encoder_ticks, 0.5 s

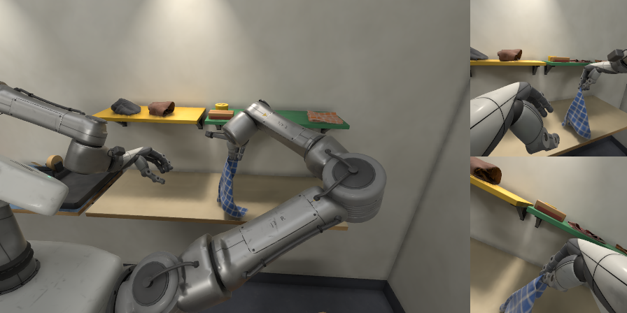R joints 120 94 -98 109 -97 55 -123, 609 -316 247, 30 13 -95, 95 -14 28, 0, tips 19 51 133, 27 57 137, 6 48 132, -12 51 132. L joints 136 51 -95 126 -118 48 -41, 471 -106 242, 17 -65 -74, -97 2 -24, 42, tips 14 -22 134, 25 -80 136, 6 -80 135, -11 -80 131. Torso joints 525. Base. Camera -194 -364 622, 91 4 -42, 5 -100 2
3415,3117,936,3289,942,2677,648,0,19,51,133,27,57,137,6,48,132,-12,51,132,3599,2630,972,3476,700,2591,1585,42,14,-22,134,25,-80,136,6,-80,135,-11,-80,131,525,0,0,2048

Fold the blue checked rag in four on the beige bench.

3470,3088,963,3222,1082,2723,556,0,22,83,116,19,33,125,5,44,129,-12,51,132,3599,2630,973,3477,700,2592,1586,42,14,-21,134,24,-80,136,6,-80,136,-11,-80,131,525,0,0,2048
